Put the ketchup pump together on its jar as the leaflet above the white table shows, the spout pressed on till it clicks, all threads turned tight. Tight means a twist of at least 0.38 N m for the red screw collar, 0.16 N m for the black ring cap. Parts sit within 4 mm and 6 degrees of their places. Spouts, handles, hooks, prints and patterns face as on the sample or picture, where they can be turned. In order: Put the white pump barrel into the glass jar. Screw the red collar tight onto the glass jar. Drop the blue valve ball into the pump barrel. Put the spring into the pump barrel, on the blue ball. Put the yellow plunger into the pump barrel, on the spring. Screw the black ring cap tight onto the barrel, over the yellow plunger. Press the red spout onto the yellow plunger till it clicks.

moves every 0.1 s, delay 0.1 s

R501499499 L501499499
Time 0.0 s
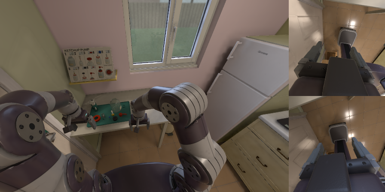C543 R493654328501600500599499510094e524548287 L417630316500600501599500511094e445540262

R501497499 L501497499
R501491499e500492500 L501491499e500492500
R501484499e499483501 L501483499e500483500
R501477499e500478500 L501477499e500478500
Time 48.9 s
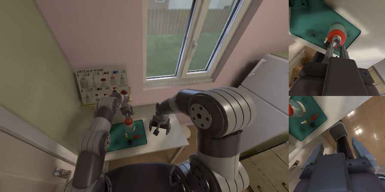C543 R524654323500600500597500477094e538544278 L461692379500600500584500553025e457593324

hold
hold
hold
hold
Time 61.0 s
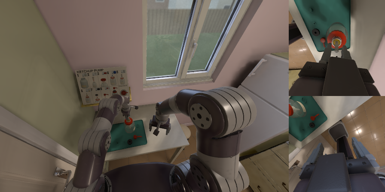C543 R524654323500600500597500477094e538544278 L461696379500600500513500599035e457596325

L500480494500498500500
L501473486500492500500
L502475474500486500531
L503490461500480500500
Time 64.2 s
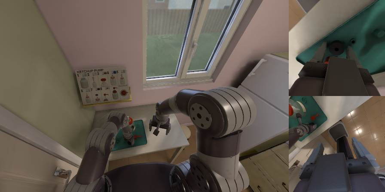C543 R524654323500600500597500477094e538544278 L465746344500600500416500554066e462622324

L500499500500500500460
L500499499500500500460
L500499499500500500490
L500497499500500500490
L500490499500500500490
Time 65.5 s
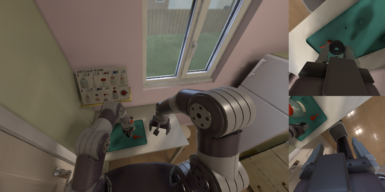C543 R524654323500600500597500477094e538544279 L464714352500600500413500550047e460592320

L498453528500496500500
L497455530499496500500
L497457532499496500500
L497463534500496500500
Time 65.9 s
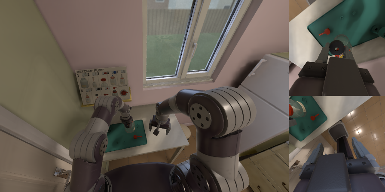C543 R524654323500600500597500477094e538544278 L463694364500600500410500544047e458584319

L497471534500496500500
L498490527500497500500
L498506520501498500500
L499514511501498500500
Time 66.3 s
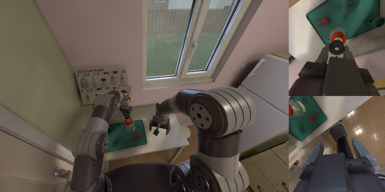C543 R524654323500600500597500477094e538544278 L462686377500600499408501540047e457589322

L499513504
L500509499
L500504499
L500502499
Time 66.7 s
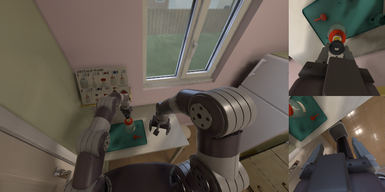C543 R524654323500600500597500477094e538544278 L461690379500600500408500539047e457592323

hold
hold
hold
hold
L500500499
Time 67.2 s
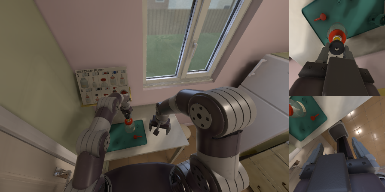C543 R524654323500600500597500477094e538544278 L461691379500600500408500539047e457593324

L500502500
L500504500
L500504499
L500504499
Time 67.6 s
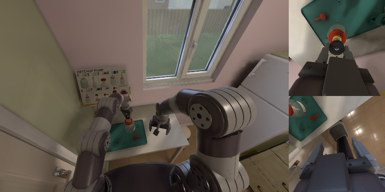C543 R524654323500600500597500477094e538544278 L461693380500600500408500539047e457594324

L500504499
L500504499
L500505498
L500505498
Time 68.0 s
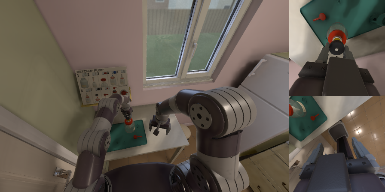C543 R524654323500600500597500477094e538544278 L461695380500600500408500539047e457596325

L500505499
L500504499
L500504499
L499505499
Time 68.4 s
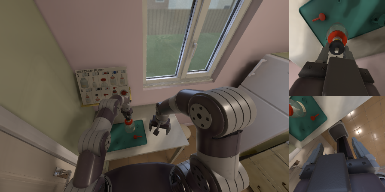C543 R524654323500600500597500477094e538544278 L461697380500600500408500539047e457597325

L499505499
L500505498
L500504498
L500504499
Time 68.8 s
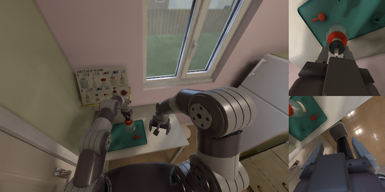C543 R524654323500600500597500477094e538544278 L461700379500600500408500539047e457599325

L500504499
L500505499
L500505499
L500504499
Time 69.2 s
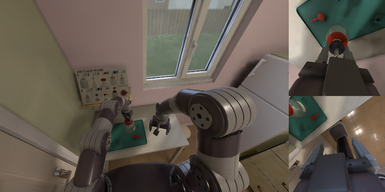C543 R524654323500600500597500477094e538544278 L461702380500600500408500539047e457601326

L500504499
L500504499
L500505499
L500506499
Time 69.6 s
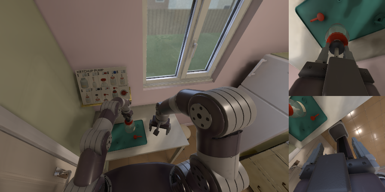C543 R524654323500600500597500477094e538544278 L461704380500600500408500539047e457603327

L500507498
L500497500
hold
L500498500
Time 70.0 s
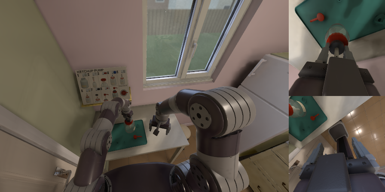C543 R524654323500600500597500477094e538544278 L461704380500600500408500539047e457603326

hold
hold
hold
L500498498500512500500
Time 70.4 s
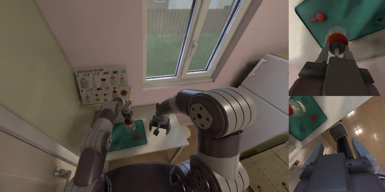C543 R524654323500600500597500477094e538544278 L461704380500600500408500539047e457603326

L500499498501526500500
L500500498500540500500
L500501498500549500500
L500501498500553500500
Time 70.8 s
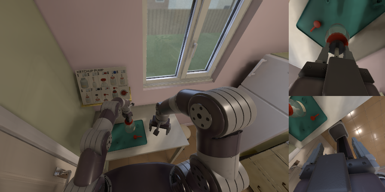C543 R524654323500600500597500477094e538544278 L461704380500600500441500580047e457603326

L500501498500554500500
L500501498500555499500
L500502498500555499500
L500502498500555499500
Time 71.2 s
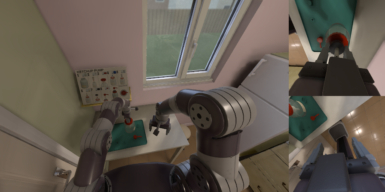C543 R524654323500600500597500477094e538544278 L462705380500600500517500598047e457603326

L500503498500555499500
L499503498500554499500
L499503498500554499500
L499503498500555499500
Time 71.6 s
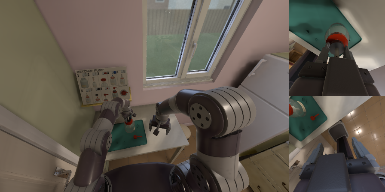C543 R524654323500600500597500477094e538544279 L461705380500600500583500555047e457603327

L499503498500554499500
L499503498500554499500
L499503498500555499500
L499503498499555499500
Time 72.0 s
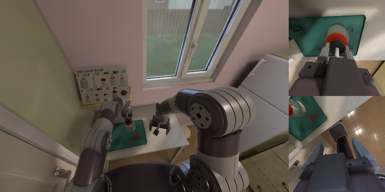C543 R524654323500600500597500477094e538544279 L461705380500600501598501478047e457603327

L500503498499555499500
L500503498499555499500
L500503498499555499500
L500502498499554499500
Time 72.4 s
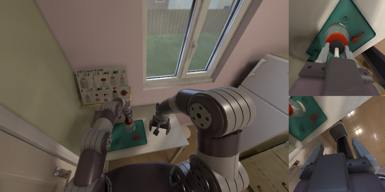C543 R524654323500600500597500477094e538544279 L461705380499600501551501414047e457603327

L500502498499555499500
L500501499498555499500
L500501498498554499500
L500501498499555500500
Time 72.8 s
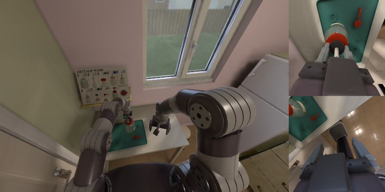C543 R524654323500600500597500477094e538544278 L461705380500600501483501401047e457603326

L500500498499555500500
L500500498499555500500
L500499498499553500500
L500498498499545500500
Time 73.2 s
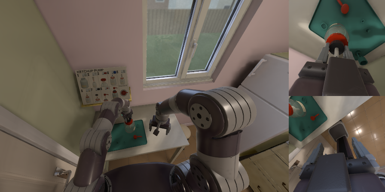C543 R524654323500600500597500477094e538544278 L461705380500600501417501445047e457603326

L500498498499533501512
L500498499500519501500
hold
hold
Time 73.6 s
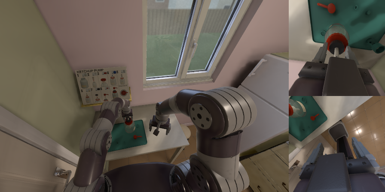C543 R524654323500600500597500477094e538544278 L461705380500600500401500483059e457603326

L500499499499497500500
L500499499500487500500
L500499499500475500500
L500499498500461500500
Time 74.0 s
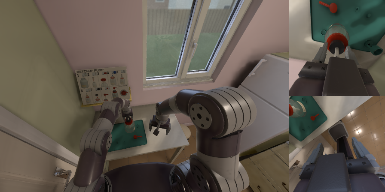C543 R524654323500600500597500477094e538544278 L461705380500600500406500465059e457603326

L500499498500450501500
L500500499500446501500
L500500499500445500500
L499499499500445500500
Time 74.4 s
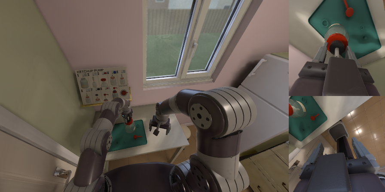C543 R524654323500600500597500477094e538544278 L461705380500600500447500415059e457603326

L500499499500445501500
L500499499500445501500
L500499498500445501500
L500499498500445500500
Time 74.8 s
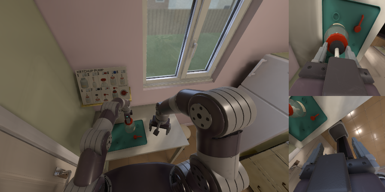C543 R524654323500600500597500477094e538544278 L461705379500600500535500406059e457603326

L500500499500444500500
L500499499500445501500
L500499499500446501500
L500499499500445500500
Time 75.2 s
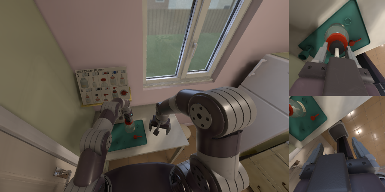C543 R524654323500600500597500477094e538544278 L461705379500600500592500462059e457603326

L500499499500445500500
L500499498500446501500
L500499498500447501500
L500500499501456500500
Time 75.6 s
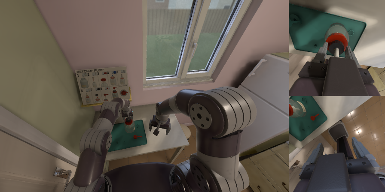C543 R524654323500600500597500477094e538544278 L461705379500600500592500540059e457603326

L500500499501466500500
L500499499500481500500
hold
hold
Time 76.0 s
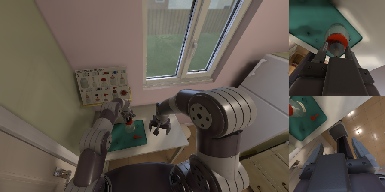C543 R524654323500600500597500477094e538544278 L461705379500600500574500567059e457603326

L500499498500501500460
L500499498500500500460
L500499499500500500460
L500499499500500500490
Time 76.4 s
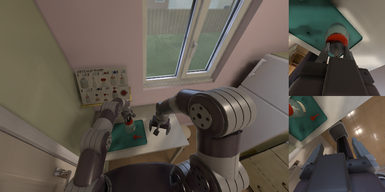C543 R524654323500600500597500477094e538544278 L461705379500600500574500567047e457603326

L500499499500500500490
L500499499500500500490
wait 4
L500500499500513500500
L500500499500527500500
L500501499500540500500
L500501499500549499500
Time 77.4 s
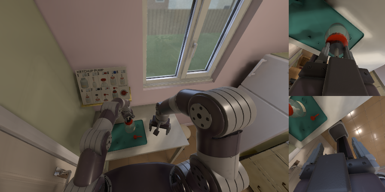C543 R524654323500600500597500477094e538544278 L461705379500600500586500551047e457603326

L500502499500553499500
L501502499500554499500
L501503499500555499500
L501503499500555499500
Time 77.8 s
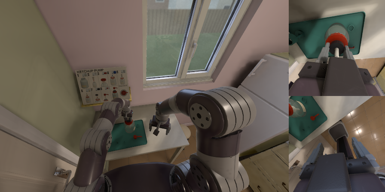C543 R524654323500600500597500477094e538544279 L461705380500600500595500469047e457604327

L501504499500556499500
L501504499499554499500
L501504499499555499500
L501503498499555499500
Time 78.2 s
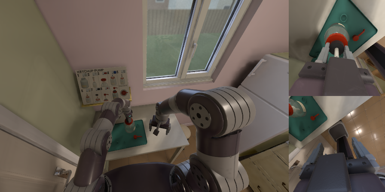C543 R524654323500600500597500477094e538544279 L461705380499600500542501409047e457604327

L501503498499556499500
L501502498499554499500
L501502498499555499500
L500502497499556499500
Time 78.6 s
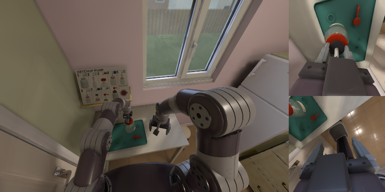C543 R524654323500600500597500477094e538544279 L462705380500600501463501407047e457604326

L500501497499555499500
L500500497499553500500
L501500498499545500500
L500499498499533500512
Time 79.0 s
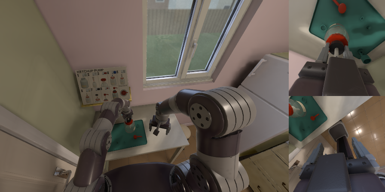C543 R524654323500600500597500477094e538544278 L461705379500600501408500461047e457603326

L500499498499518500500
hold
L500499499500501500500
L500499499500498500500
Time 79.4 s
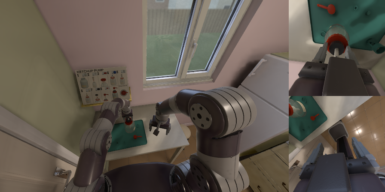C543 R524654323500600500597500477094e538544278 L461705379500600500401500483059e457604326

L500499499500488500500
L500499499501475501500
L500499499501460501500
L500499499500451500500
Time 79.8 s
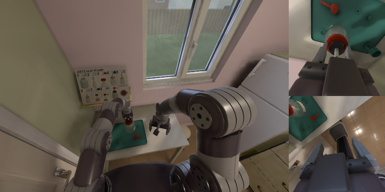C543 R524654323500600500597500477094e538544278 L461705379500600500406500465059e457604326

L500499499500447500500
L500499499500445500500
L500499499500445501500
L499499499500445501500
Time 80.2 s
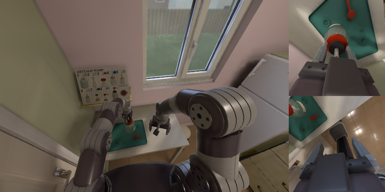C543 R524654323500600500597500477094e538544278 L462705379500600500466500406059e457604326

L500499499500445500500
L500499499500446500500
L500499499500445501500
L500499499500446501500
